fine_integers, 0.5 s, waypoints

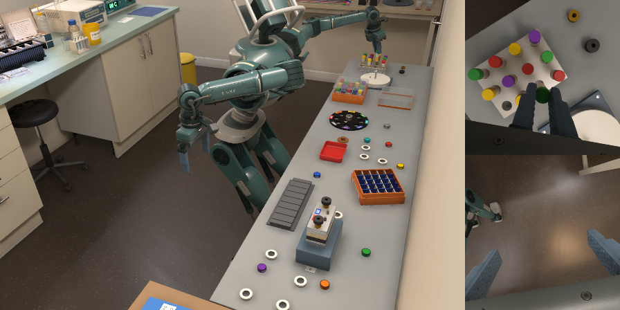R 57 -589 192, 0 0 -100, 0 -100 0, 110. L 348 745 114, 22 23 -95, 74 -68 0, 17. Base. Camera 682 -1494 915, -40 73 -55, 89 45 -5
5727,-58946,19188,31409,1,2,11000,34771,74522,11352,-27284,-11992,-4518,1701,0,0,0

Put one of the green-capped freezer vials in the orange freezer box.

5728,-58951,19183,31411,1,2,11000,36738,68355,16298,-27281,-12138,-4422,1222,-3,39,9
